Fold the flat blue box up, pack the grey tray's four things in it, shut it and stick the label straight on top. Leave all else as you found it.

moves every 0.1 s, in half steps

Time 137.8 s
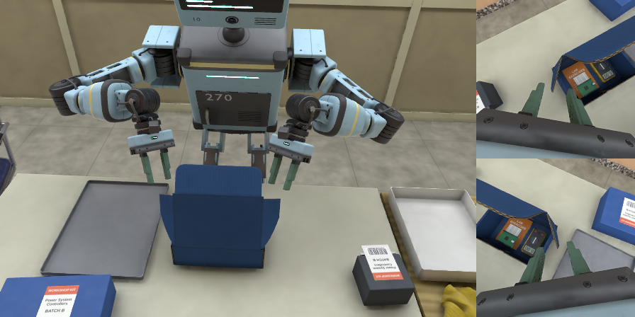C538 R448673444519582446419482444040e372645510 L529673437473582450429518568040e610656491

R504516489500498500500 L495516490
R508532477 L490532481500502500500
R510540472500496500500 L487540478
R510538472 L487538476
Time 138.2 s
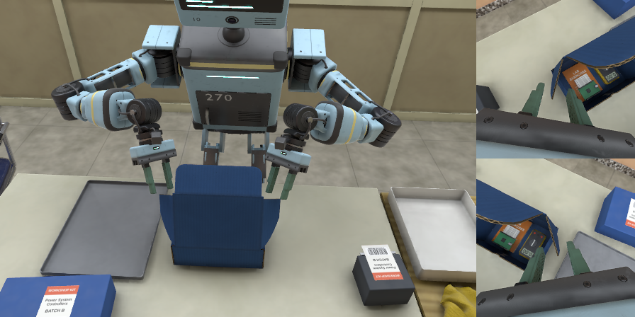C538 R450679440520582447420483442040e374648509 L527679434473582450429518568040e609659491

R510538474499498502500 L489536479500502500500
R511534476499496502460 L490534481500502500460
R507522486 L494522487
R502506494500500500500 L498508495
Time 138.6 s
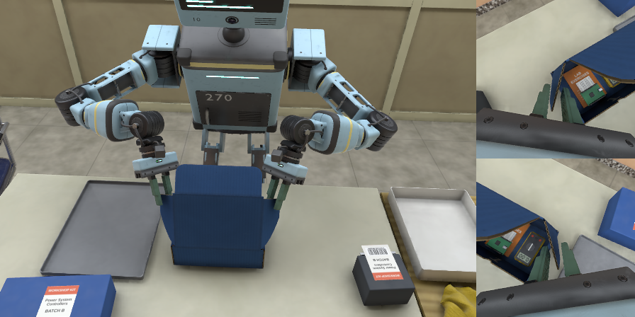C538 R452686435521582447422482440014e377652507 L525685430472583451430518569013e606662490

hold
hold
L499500502500500500500
R500500500501504498500 L497500501502496501500
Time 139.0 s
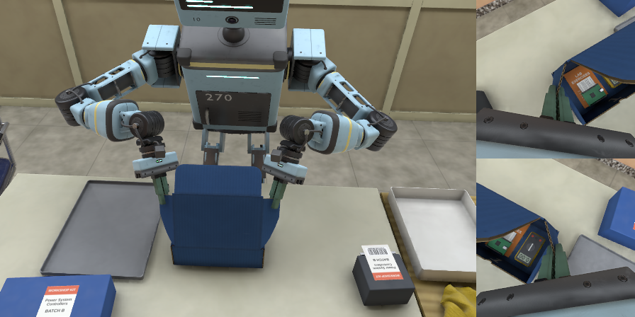C538 R451686435521583448421482441002e377652506 L525685430473582450429518568002e606662490

R506498500505524493500 L491498501506478507500e485496488
R515496499509544488500 L484496503511456510500
R521498501507554486500 L481498506510444514500
R524500505501556485500e536504471 L478500507505442515500
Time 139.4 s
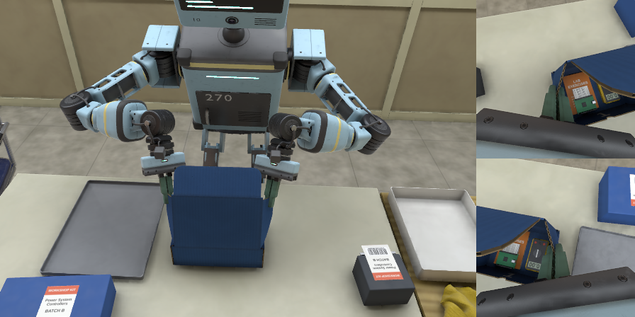C538 R455685435510584446405492469002e382653502 L522685431484583447410509542002e600662487

R525502507499556487500 L478500509501444513500
R525502507497556486500 L476502508499444515500
R524510511488546487500 L478508513490452516500
R519518518476534491500 L484518522478466513500
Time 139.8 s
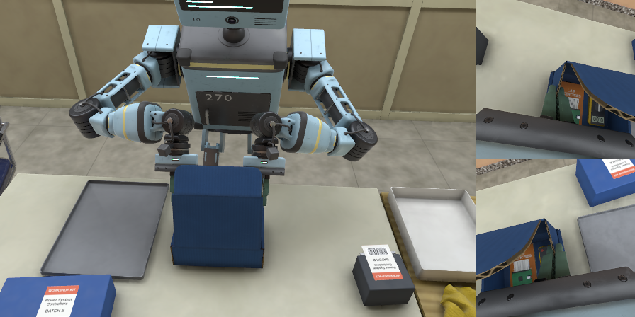C538 R459687437496579439400501508002e390656497 L518686433497579439400500504002e590667483

R512534530459518496500 L490532533462482510500
R507544539446506502500e487546523 L496544539449494507500e526548533
R504552540443500505500e488544526 L498552540445500505500e530548539
R505554534447498506500e497550525 L498552533447502504500e524540534
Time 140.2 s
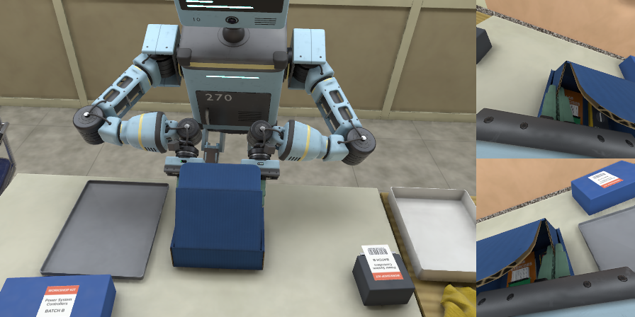C538 R460696445492550414401505513002e388665501 L517695441499550413400496499002e594676489

R503556527447498504500e506560525 L499556527449502505500e515544535
R502558522447500504500e513564524 L498558523449502505500e506550536
R505544517460500504500 L498544516463502503500
R504522508 L498520510485504501500
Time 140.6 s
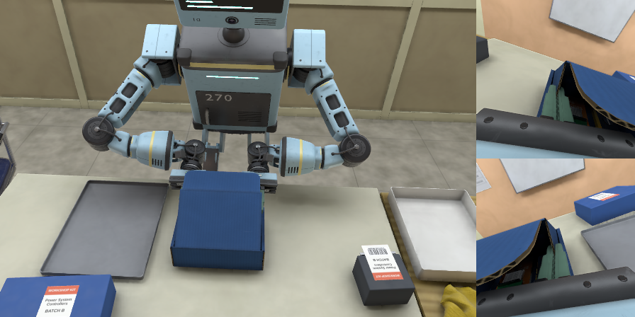C538 R461705449491519402401507510002e390677506 L518705445498519402400493501002e595686496

hold
L497502503
R502504501499500502538 L495502502502502501538
hold
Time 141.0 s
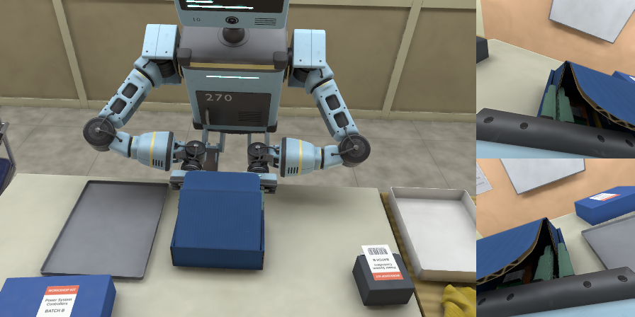C538 R461705449491519402401507510017e391678506 L517705445498519402400493501010e595686497

hold
hold
hold
hold
R498498499502500501540 L500500500500502500504
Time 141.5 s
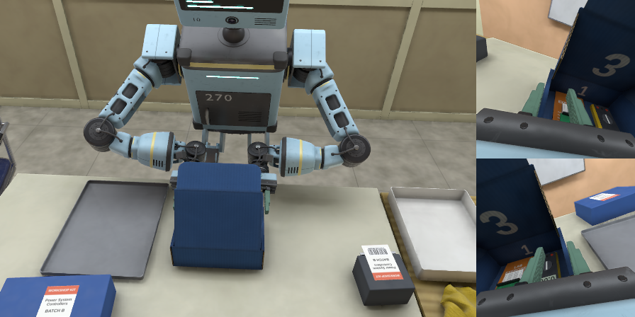C538 R461706449491519402401506510040e391678506 L517705445497519402400493501040e595686497

R502494530504498500540 L504492529501504498500
R506486577509498499540e497510509 L512480572505506498500e520500514
R506486588525498501535e498504506 L524474573515516495500e552474515
R503492561544498501500e494490498 L541470532525532490500e596430518
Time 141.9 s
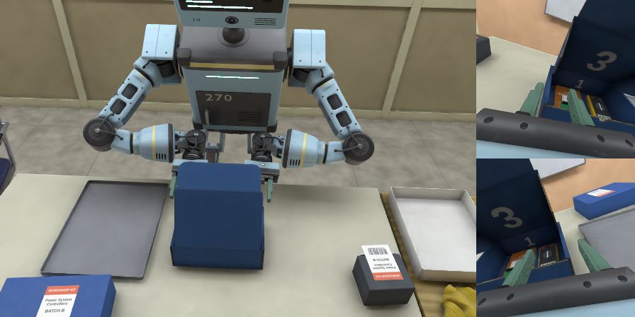C538 R462703461492528404401505509084e390679507 L519701456491524403400495508044e601684499

R501498537555496501500e492478493 L552468502531542486500e623394530
R502500530558496500500e493474489 L556468497535544487500e621378547
R502496530556496499500e497476486 L551470500534542489500e605380558
R502498529551496500500e500480487 L544472501531538492500
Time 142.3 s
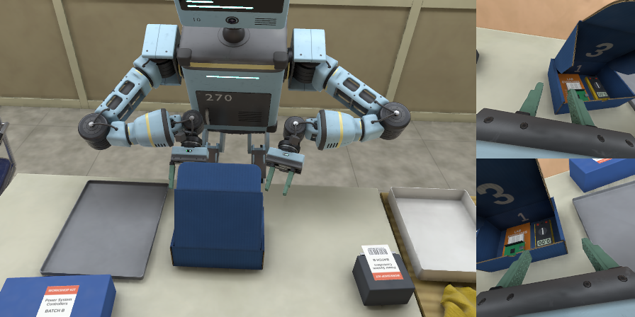C538 R462703469495564423400502508090e388674505 L531695456466548419407499538044e626660508

R511498521547496500500e511484483 L539474499531532497500
R537504505539498499500e539494470 L527478497533526504500
R563510491532500499500e565500458 L517484495535520509500
R580510480528500500500e577484447 L508484495537516516500
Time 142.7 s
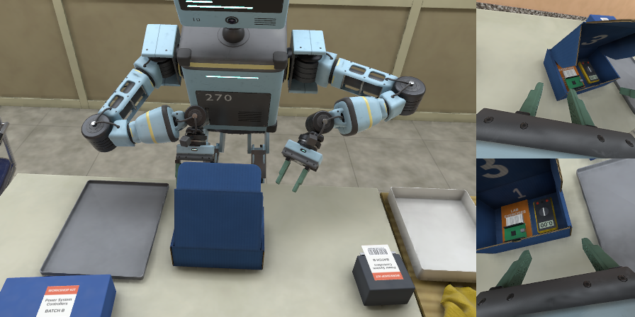C538 R470703470496584445400500507090e396672499 L537690455451564440417487554044e635645517

R596510469524498498500e588474445 L496484492540510523500
R595512469520500499500e584466450 L488486491545504527500
R556506482511500498500e549474471 L484488490547502528500
L482486491547502530500
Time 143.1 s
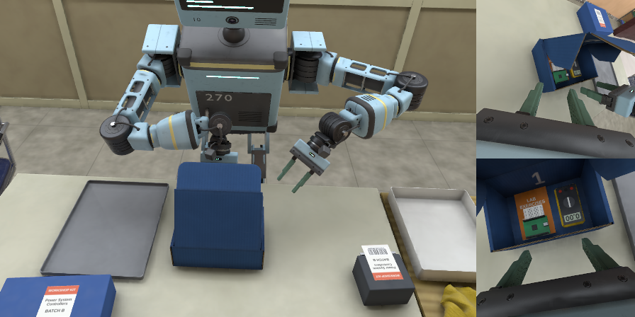C538 R487705465497591458400500507090e412666489 L536686453436568464425455548044e634641516

R498500499 L479482492548502532500
L481478493548502532500
L484480490548504532500e484512475
L484480490548504532500
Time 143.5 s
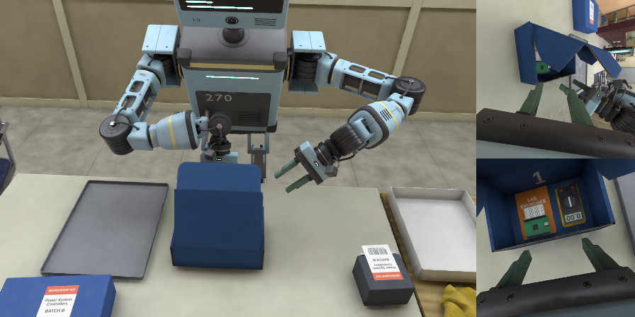C538 R487705465498591458400500506090e412666489 L532682451421559488440425528044e631644511

L483478487548502531500
L485478488548502531500
L486476486548502532500
L486474486546502532500e473544475
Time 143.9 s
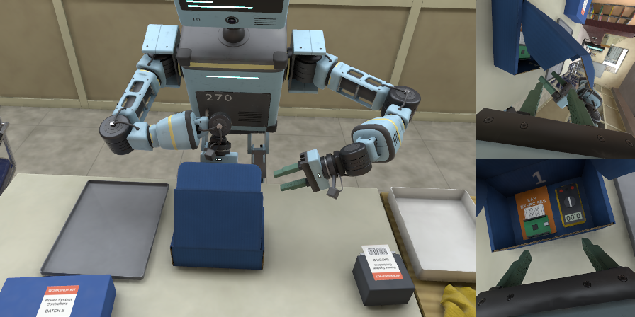C538 R487705465498591458400501506090e412666489 L529678448409540508460408498044e626649505

L486474486547502530500e471558481
L487476484547502530500e466568483
L487474483546502532500e462570486
L490474481546502532500e459572489
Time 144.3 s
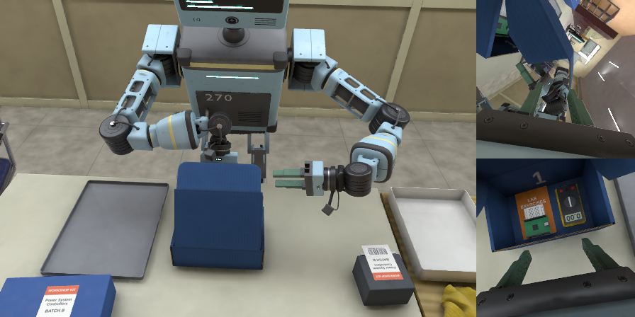C538 R487705465498591458400501506090e412666489 L526672444403513518481408466044e619663501

L490474481547502530500e456570492
L491478484542502526500e458560497
L495488490524502515500e475536499
hold
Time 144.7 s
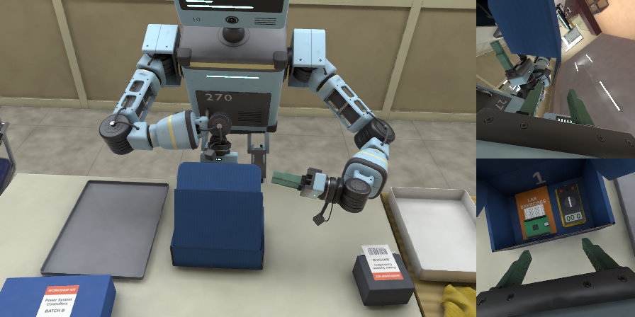C538 R487705464498591458400501506090e412666489 L525668441403490520496419441044e611675500

hold
hold
hold
R494516481 L469500508500498500500e489518502
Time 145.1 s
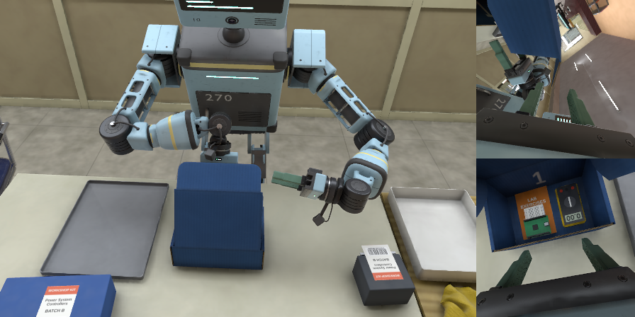C538 R487705464498591458400501506090e412666489 L525668441403490520497419441044e611675500

R490530464 L443498515502498501500e474534501
R491530471 L441496515e468534499
R496522488 L458494510500500500460e473526499
R501518498 L479498505500500500460
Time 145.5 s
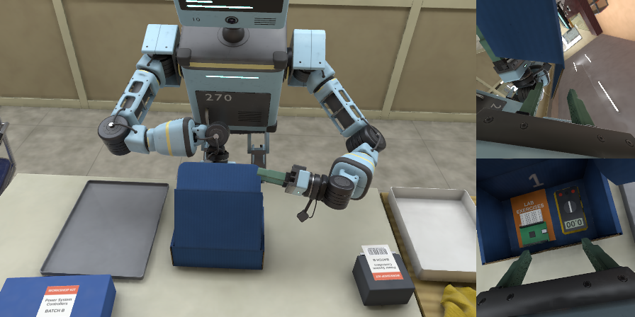C538 R485711459498591458400500506090e410667490 L514667444402489519497420441043e605682500

R500516500 L493500502497500501460
R500518500502498501500 L500510504480500501471e490518505
L501518509461500503500e486526510
L500522511452500504500
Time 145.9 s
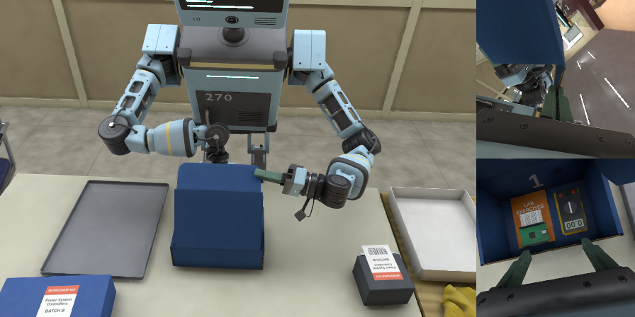C538 R485711459498590457400500506090e410668490 L513669446403491521498412453002e603685501

L501522509450500503500
L502524507450500503500
L500524504450498503500
L501522503450498503500
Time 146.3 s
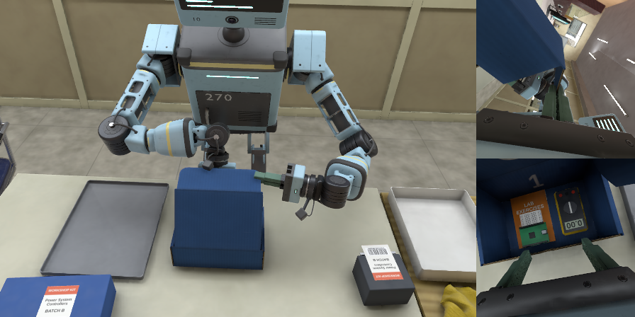C538 R485711459498590457400500506090e410668490 L513674448403498523499401489002e601688502

L500522500449498505500
L500520496449500505500
L500520494449500505500e495506502
L499518491449500505500e497504501
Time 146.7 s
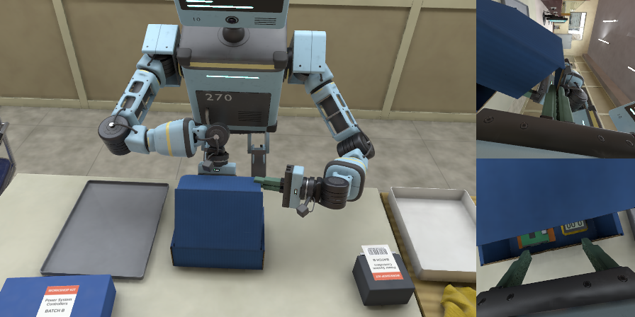C538 R485711459498590456400500506090e410668490 L513679448403505522501403525002e600690503

L499518491449498505500
L498516489449498507500
R502518501504500500500 L498518489449500507500
R502518501513500500500 L498526499451500505500
